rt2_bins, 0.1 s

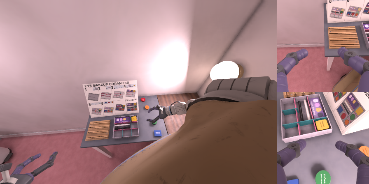R 267 -332 123, 61 47 -64, 61 -79 0, 51, tips 0 -38 146, 0 30 146. L 390 215 261, 62 -44 -64, -58 -81 0, 52, tips 0 34 146, 0 -34 146. Base. Head -41 48. Camera 72 -53 754, 50 -44 -74, -66 -75 0

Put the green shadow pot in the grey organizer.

0 122 122 121 128 128 129 152 128 127 128 128 133 129 128 128 128 128 128 128 150 128 128 128 128 128 128 128 128 128 128 128
